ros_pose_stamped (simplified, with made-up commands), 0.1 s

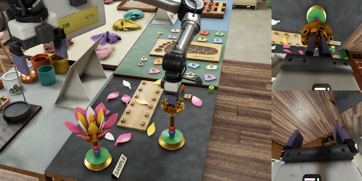R 469 -390 650, 0 0 -100, 0 100 0, 94. L 462 140 237, 1 0 -100, 41 -91 1, 16. Base. Camera 1073 -701 975, -58 60 -55, 74 68 -5
right_pose: {position: {x: 0.4694, y: -0.3900, z: 0.6498}, orientation: {x: 0.000, y: 1.000, z: 0.000, w: 0.000}}
right_gripper: {position: 0.0940}
left_pose: {position: {x: 0.4624, y: 0.1399, z: 0.2371}, orientation: {x: 0.978, y: 0.208, z: 0.002, w: 0.003}}
left_gripper: {position: 0.0165}
base: {forward: 0.0000, left: 0.0000, turn_left: 0.000}

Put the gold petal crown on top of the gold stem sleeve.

right_pose: {position: {x: 0.4695, y: -0.3898, z: 0.6497}, orientation: {x: 0.000, y: 1.000, z: 0.000, w: 0.000}}
left_pose: {position: {x: 0.4624, y: 0.1400, z: 0.2345}, orientation: {x: 0.978, y: 0.208, z: 0.002, w: 0.003}}
left_gripper: {position: 0.0124}
base: {forward: -0.0001, left: -0.0002, turn_left: 0.000}
